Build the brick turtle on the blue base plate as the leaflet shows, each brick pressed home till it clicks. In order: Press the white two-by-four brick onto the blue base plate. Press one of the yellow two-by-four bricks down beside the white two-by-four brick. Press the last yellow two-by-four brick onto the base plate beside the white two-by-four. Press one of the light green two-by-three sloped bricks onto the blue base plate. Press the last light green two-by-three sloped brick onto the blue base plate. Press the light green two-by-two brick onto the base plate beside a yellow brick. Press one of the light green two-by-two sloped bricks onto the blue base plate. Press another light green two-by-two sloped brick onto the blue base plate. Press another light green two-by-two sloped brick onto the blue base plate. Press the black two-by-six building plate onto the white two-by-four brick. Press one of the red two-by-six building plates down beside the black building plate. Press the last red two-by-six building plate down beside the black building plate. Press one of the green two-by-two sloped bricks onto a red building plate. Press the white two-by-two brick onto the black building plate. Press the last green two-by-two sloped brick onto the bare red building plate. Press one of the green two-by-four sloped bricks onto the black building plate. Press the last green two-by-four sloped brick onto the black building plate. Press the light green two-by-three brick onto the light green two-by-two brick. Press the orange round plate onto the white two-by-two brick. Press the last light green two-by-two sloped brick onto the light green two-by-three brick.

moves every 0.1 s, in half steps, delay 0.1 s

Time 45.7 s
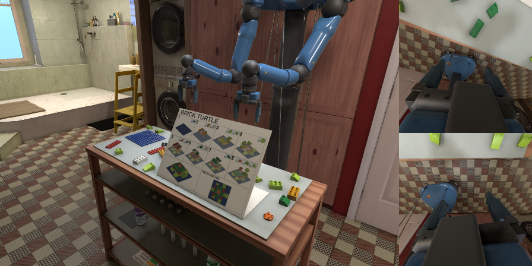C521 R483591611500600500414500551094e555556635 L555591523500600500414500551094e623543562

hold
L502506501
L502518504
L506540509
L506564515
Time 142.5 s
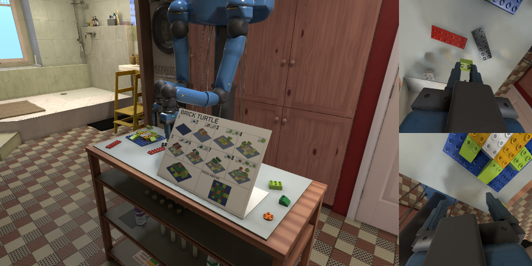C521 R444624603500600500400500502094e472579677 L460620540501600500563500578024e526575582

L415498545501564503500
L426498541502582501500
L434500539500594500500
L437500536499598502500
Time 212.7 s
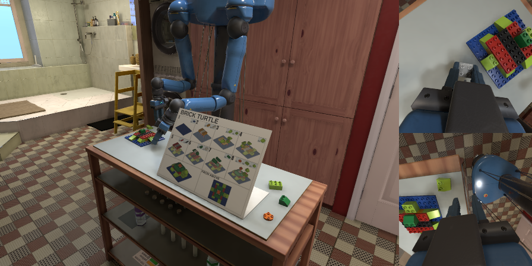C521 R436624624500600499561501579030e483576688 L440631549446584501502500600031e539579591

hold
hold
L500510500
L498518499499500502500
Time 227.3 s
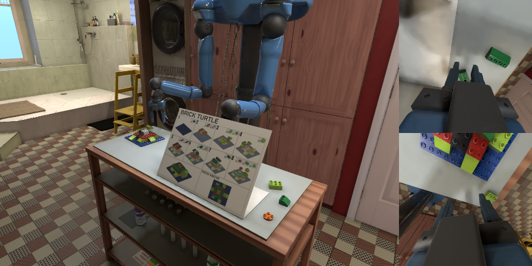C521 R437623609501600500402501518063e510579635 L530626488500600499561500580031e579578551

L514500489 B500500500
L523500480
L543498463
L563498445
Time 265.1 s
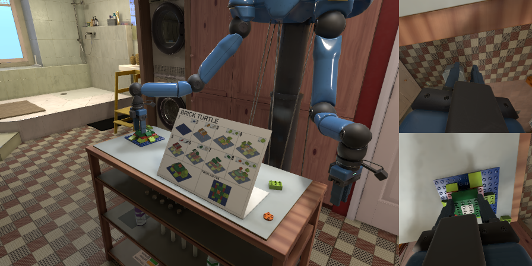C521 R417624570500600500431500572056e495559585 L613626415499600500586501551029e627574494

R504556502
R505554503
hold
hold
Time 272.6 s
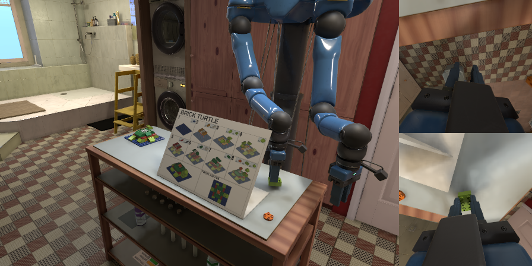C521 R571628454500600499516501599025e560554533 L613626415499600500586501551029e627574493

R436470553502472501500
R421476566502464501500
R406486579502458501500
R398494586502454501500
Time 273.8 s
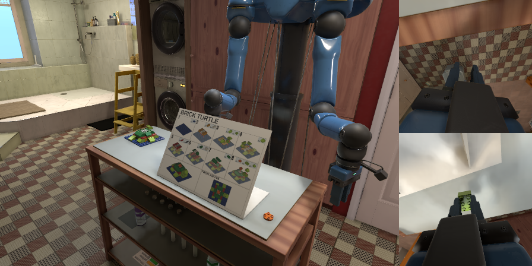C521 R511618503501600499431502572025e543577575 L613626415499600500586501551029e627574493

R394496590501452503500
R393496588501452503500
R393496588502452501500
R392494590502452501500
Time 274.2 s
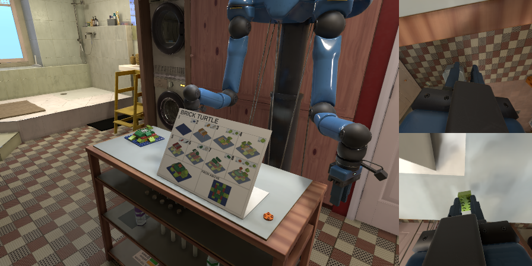C521 R488617523501600499410501543025e540578581 L613626415499600500586501551029e627574493

R392494590501452503500
R392496590501452503500
R392496590502452501500
R392496590502452501500
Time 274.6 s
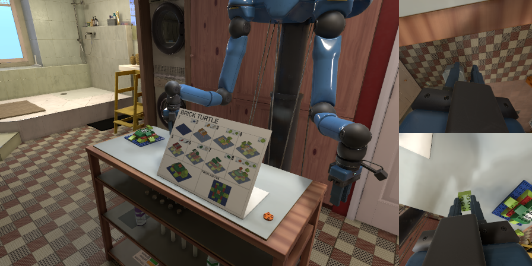C521 R465616542501600499400501508025e531576582 L613626415499600500586501551029e627574493

R392494590501452503500
R392494590501452503500
R392494590502452501500
R393494588502452501500
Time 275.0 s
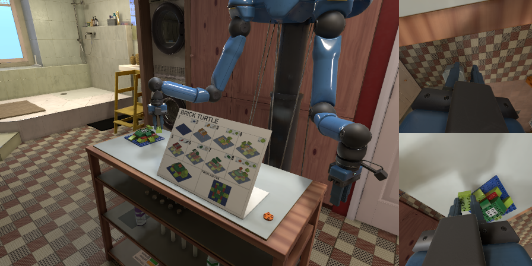C521 R442615561501600500404501472025e517572584 L613626415499600500586501551029e627574493

R400496582501456503500
R408500575499460502500
R425502563500466500500
R441504549501474503500
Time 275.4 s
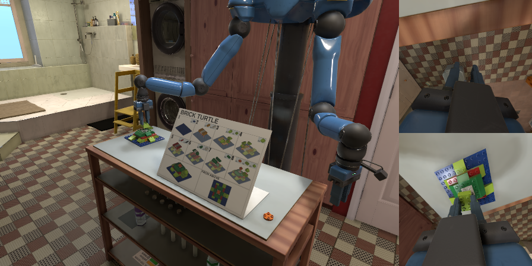C521 R421614579501600500418501442025e499562589 L612626415499600500586501551029e627574493

R459506533501482503500
R477508520502490501500
R488506510
R496504503500498500500
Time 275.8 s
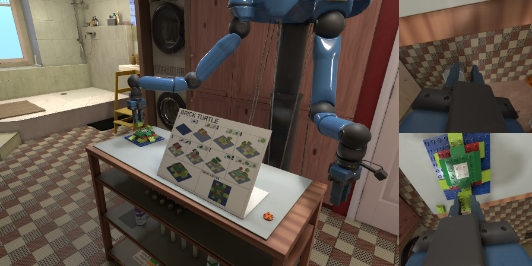C521 R411616587501600501428501431025e491556591 L612626415499600500586501551029e627574493

R498502499
hold
hold
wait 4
R500510500
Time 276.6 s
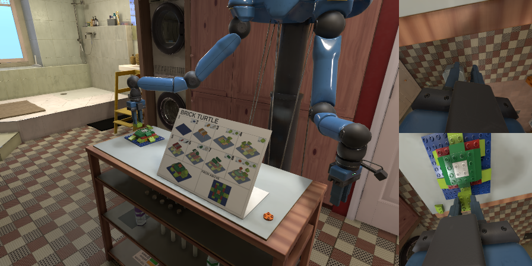C521 R411617587501600501428501430025e490555591 L613626415499600500586501551029e627574493

R497524501500502500500
R498532499
R500534500
R503524499
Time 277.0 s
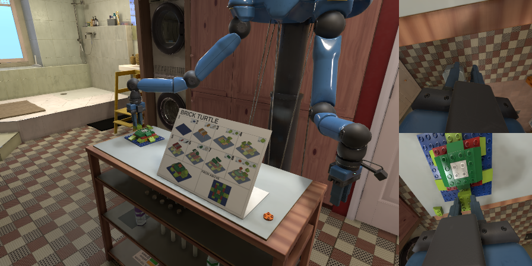C521 R410621587501600501428501431025e489554591 L613626415499600500586501551029e627574493

R503512499
R501506498
R501506498
R502516501
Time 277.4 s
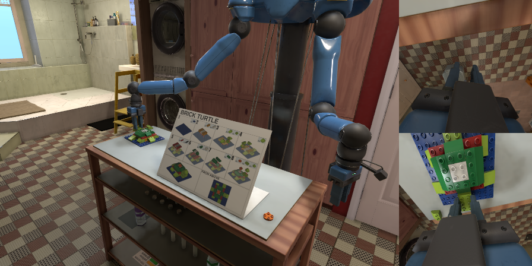C521 R411625587501600501428501431025e489554591 L613626415499600500586501551029e627574493

R502530501
R504542502
R505550503500500500500
R505552503
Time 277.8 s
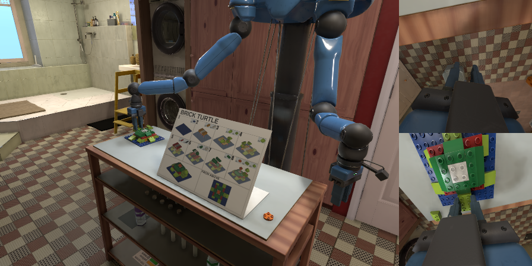C521 R411626587500600500428500431025e488553591 L613626415499600500586501551029e627574494

hold
hold
R504536502 L476496499
R504518502 L457496497
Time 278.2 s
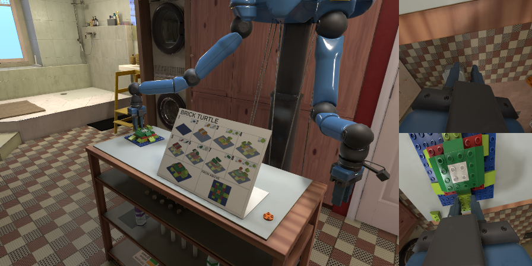C521 R411626587499600500428499431025e488553591 L614626415499600500586501551029e627574494

R502510501 L430496493
R502502501501500498510 L407496490502500501500
R502500501 L388496488
L376496486504498502500
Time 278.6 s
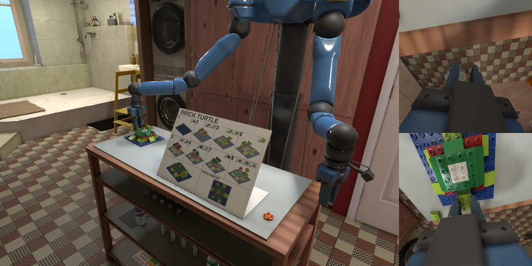C521 R411626587500600500428500431025e490555591 L600626414499600501586501551029e623572490

L369498485
L372498484
L384500486501500503500
L402502490
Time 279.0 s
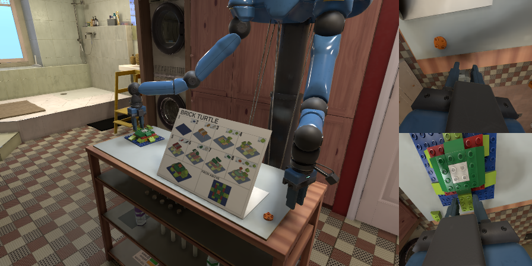C521 R411626587500600501428500431035e490555591 L572625410499600502586500551029e610565480

R502492501 L432508493501500503500
R502482501 L462510495
R500472500 L484510497
R500466500 L496506498
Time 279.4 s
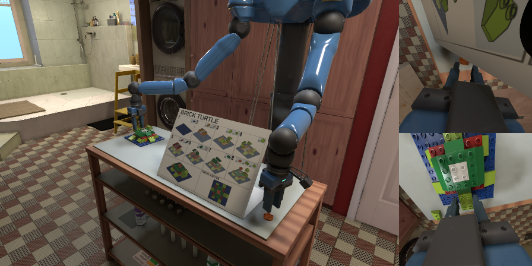C521 R411624587500600501428500431035e490555591 L556627409498600503586500551029e600557473

R500470500 L502504501
R502480501
R502490501
hold
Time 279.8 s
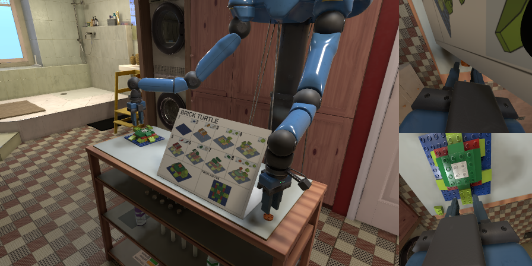C521 R411619587500600501428500431035e491556591 L555628409497600503586501551029e600556473

hold
L502510501
R500498500 L502520501500498500500
L502526501
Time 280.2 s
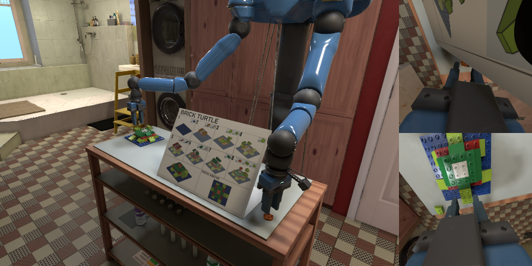C521 R411618587500600501428500431035e491556591 L555628409497600503586501551029e600556473

L502528501
L502522501
L500512500
L500506500
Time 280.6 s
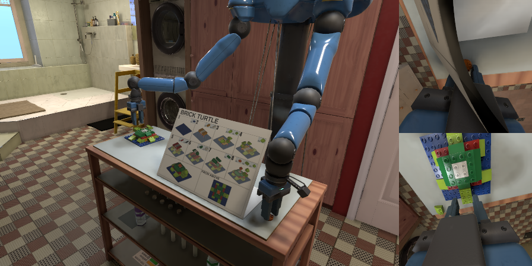C521 R411618587500600501428500431035e491556591 L555634409497600503585501552029e599555472

hold
hold
L500500500500500500484
hold
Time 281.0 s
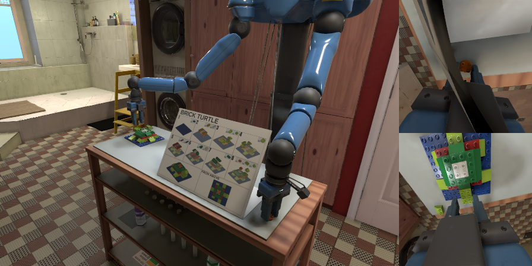C521 R411618587500600501428500431035e491556591 L555635409497600503585501552029e599555471

hold
hold
hold
hold
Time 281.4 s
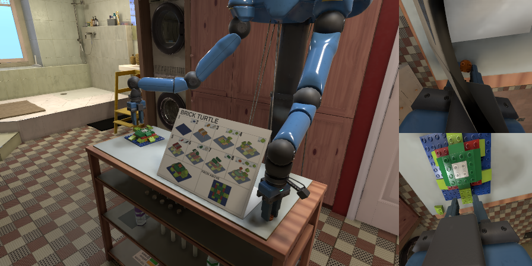C521 R411618587500600501428500431035e491556591 L555635409497600503585501552026e599555471

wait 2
L500494500
L502486501
L507476504
L514470507
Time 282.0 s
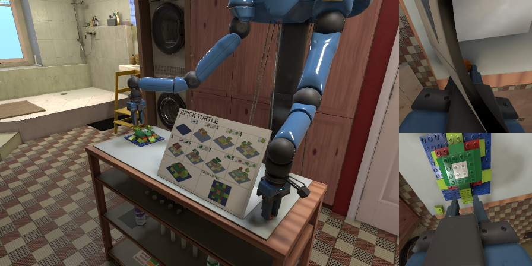C521 R411618587500600501428500431035e491556591 L555634409497600503585501552025e599555472

L531466518
L549466528500498500500
L570474539500496500500
L585480548501496498500
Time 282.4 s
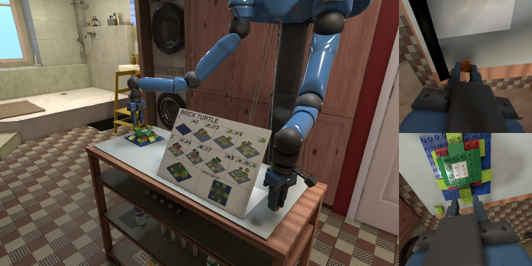C521 R411618587500600501428501431035e491556591 L562627412497600503585501553025e605563479

L594490557501496498500
L594496564501496498500
L569498569501496498500
L536498573501494498500
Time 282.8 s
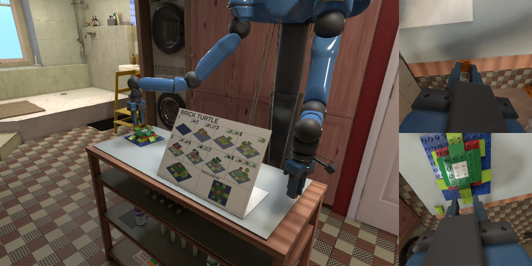C521 R411618587500600501428500431035e491556591 L581624424497600502583501555025e618573494

L497498579
L464496583500496500500
L433494583500494500500
L412492584500494500500
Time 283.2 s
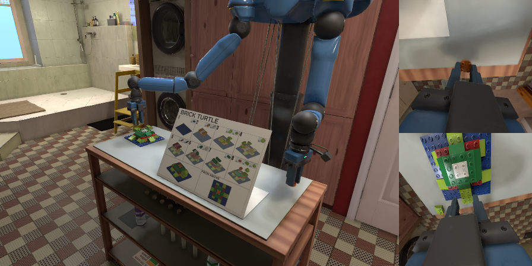C521 R411618587500600501428500431035e491556591 L582623441498600502581501558025e624578508

L402492586500496500500
L401492585500496500500
L399490584500494500500
L398490586502494501500
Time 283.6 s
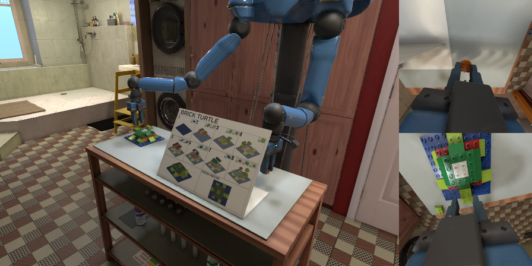C521 R411618587500600501428500431035e491556591 L562621460499600501579501561025e621578512

L399492589502496501500
L400492587500496500500
L398492586500494500500
L398490586
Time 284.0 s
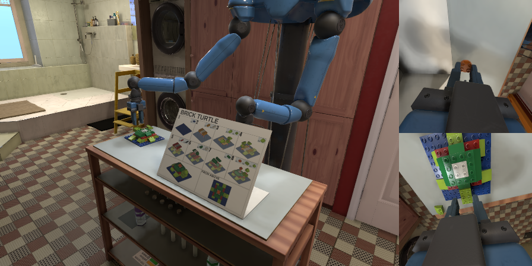C521 R411618587500600501428500431035e491556591 L540620479499600500577500564025e611576513

L398490586502496501500
L398490586502494501500
L404490582499494502500
L415492574499496502500
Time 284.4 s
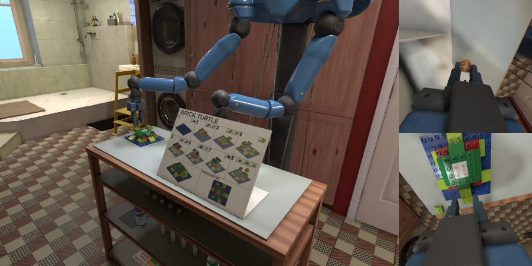C521 R411618587500600501428500431035e491556591 L521618496500600500574500567025e595571515

L429494559
L445494544500498500500
L464494529
L478496518
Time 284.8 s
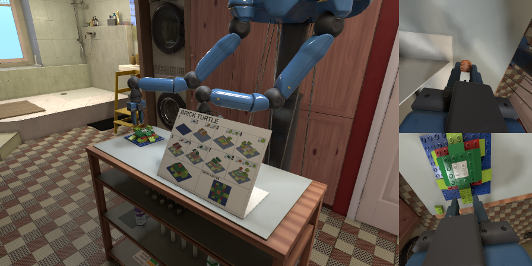C521 R411618587500600501428500431035e491556591 L502617512500600500572500569025e582564519

L491498509502498501500
hold
hold
hold
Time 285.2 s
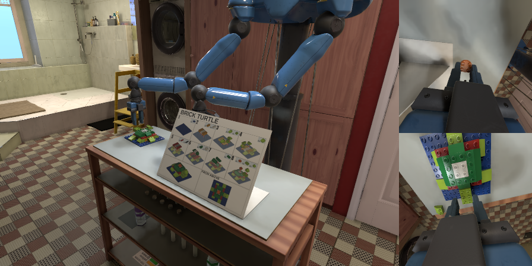C521 R411618587500600501428500431035e491556591 L499616514500600500572500570025e579562520

hold
B500497500
B500490500
B500483500
B500476499
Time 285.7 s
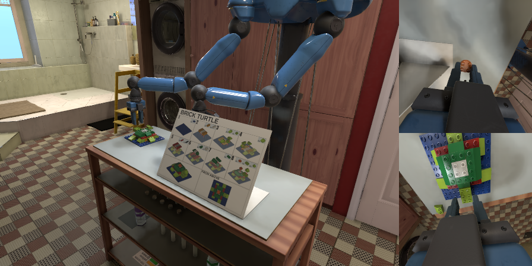C521 R410617588500600501428500431035e489556593 L498616515499600500572500570025e578562521

B499470499
B499465499
B499461499
B500457499
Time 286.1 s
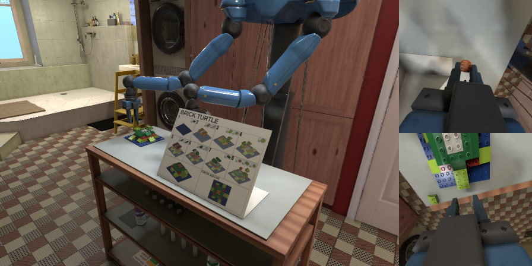C521 R400618597500600501428500431035e480556601 L489616524499600500572500570025e569562530

B500453500
B500451499
B499449499
B499448499
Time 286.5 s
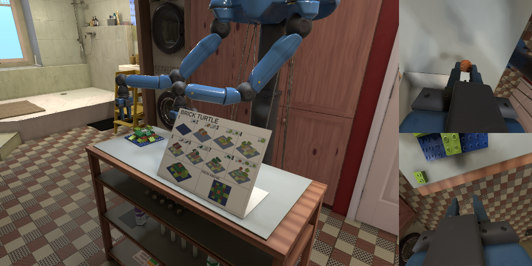C521 R388617609500600501428500431035e465556615 L476616536499600500572500570025e553562543

B499448499
B499450499
B499452499
B500456499
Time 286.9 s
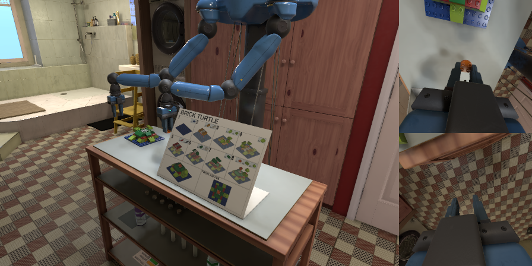C521 R368618628500600501427500431035e448556631 L456616554500600500572500569025e536562559

B500459499
R501498498 B499464499
B499468499
B500474499
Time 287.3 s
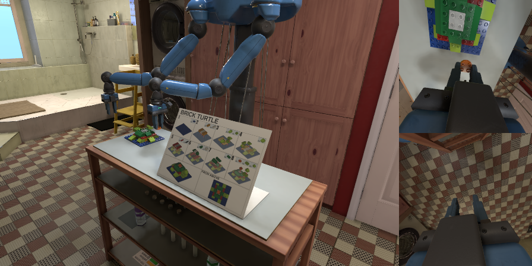C521 R355618641500600501427501432035e435556644 L442616567500600500572500569025e523562571

R503496499500500500500 B500481500
B500488500
B500494500
hold
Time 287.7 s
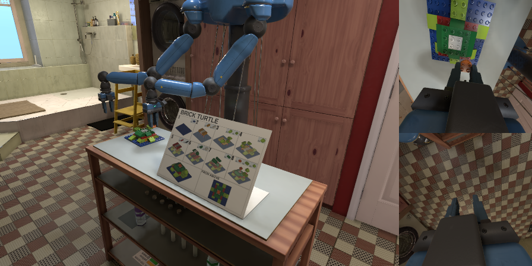C521 R348618647500600500427501432035e428555650 L435616573500600500572500569025e516562578

hold
R503498499
hold
hold
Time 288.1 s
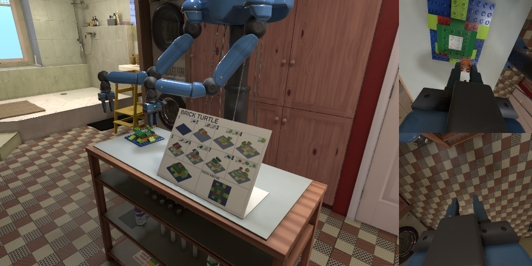C521 R348618647500600501427501432035e428555650 L436616573499600500572500569025e516562578

hold
hold
hold
L493498501
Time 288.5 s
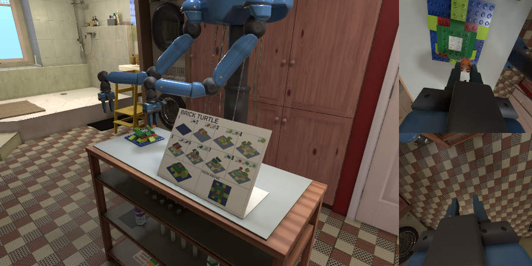C521 R348618647500600501427501432035e428555651 L435616573500600500572500569025e516562578

L480500504502500501500
L468502507501498503500
L461504508503498504500
L459506507
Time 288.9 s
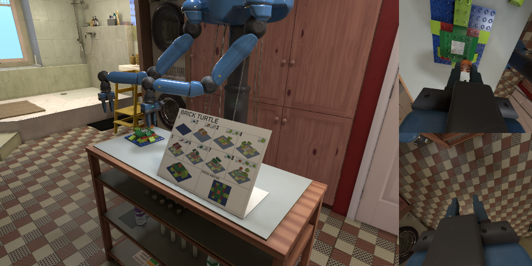C521 R348618647500600501427501432035e428555650 L432616574499600501572500569025e512559578

L462508506503498504500
L468510507
L478510505
L488506501
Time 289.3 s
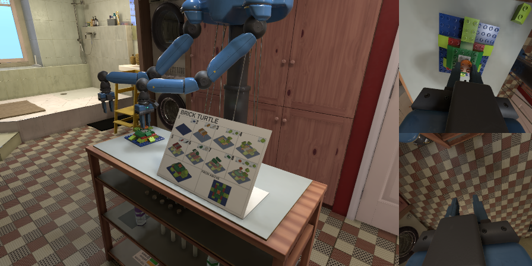C521 R348618647500600501427501432035e428555650 L423619575497600503571500570025e504552578

L497504501
hold
hold
hold
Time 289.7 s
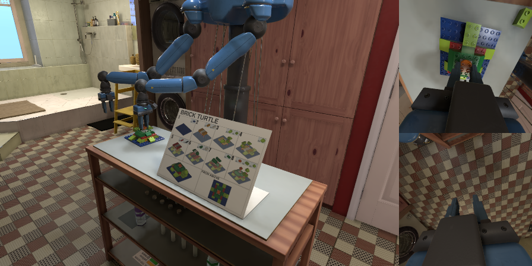C521 R348618647500600501427501432035e428555650 L422620576497600503571500570025e503551578

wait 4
L504506495
L507512490
L505510494
L501508498
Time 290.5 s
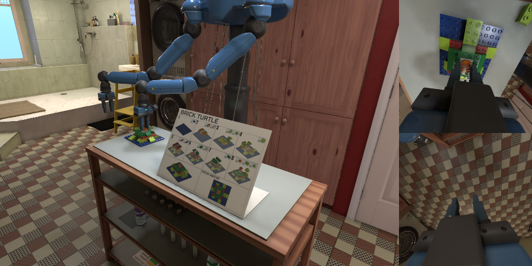C521 R348618647500600501427501432035e428555650 L423621574497600503571500570025e503551577

L502514501497500496500
L503524499495500496500
L504534500495500496500
L507540499
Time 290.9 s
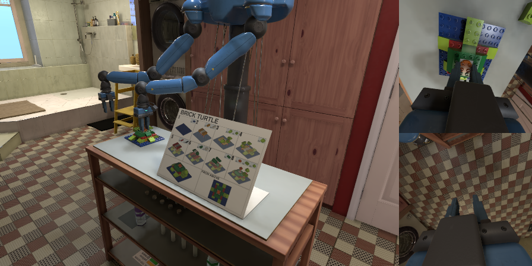C521 R348617647500600501427500432035e428555650 L423623574498600501571501570025e502549578

L507542499
hold
hold
hold
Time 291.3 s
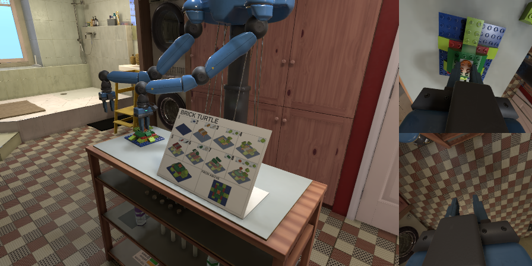C521 R349617647500600500427500432035e428555650 L423623574498600500571501570025e501548578

R508506493500510500496 L505522498
R527508486500522500500 L503504499499500497510
R556508476501538498500 L501500498
R587506466501556498500
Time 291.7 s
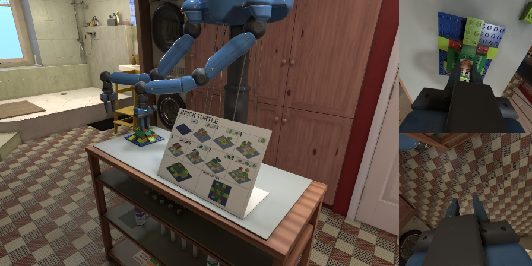C521 R353619645500600501419500441031e431559650 L422623574500600500571500570025e501549578

R614510459500572500500
R628512454500582500500
R632514450498586499500
R632514450498586499500 L500498500
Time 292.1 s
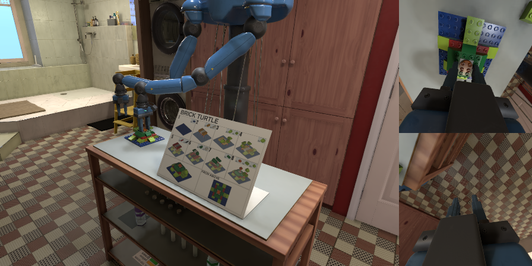C521 R378620636500600501400500493031e453572648 L423623574500600500571500570035e501549578

R631514452499586497500 L501492498
R629516452499586497500 L504484495
R618516456499578497500 L518476480
R602516462499566497500 L538474462
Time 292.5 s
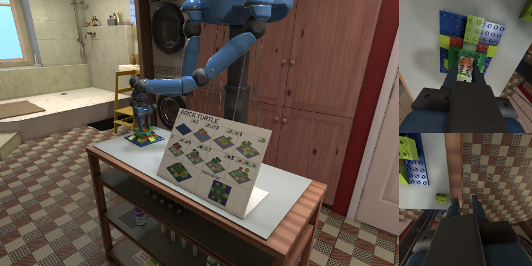C521 R406624625500600500416500554031e478579650 L423620573500600500571500570035e502550578

R574518471500548500500 L552480447
R546518482500530500500 L556490438
R521514492499514497500 L544498450
R504510497 L528500469
